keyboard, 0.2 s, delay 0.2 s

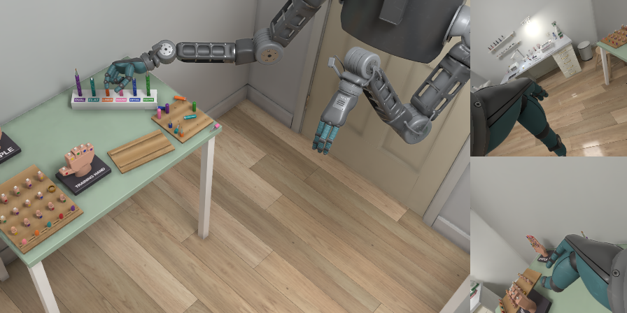R -315 1334 1418, -36 34 -87, -92 -1 38, 10, tips 15 29 124, 15 65 125, 7 44 74, -10 40 66. L 340 1164 1092, 0 100 0, 52 0 86, 96, tips 15 12 123, 21 -106 124, 4 -106 125, -13 -107 122. Base. Camera 2301, 5 76 65, 100 -7 0

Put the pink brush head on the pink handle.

B 8 33 0.0
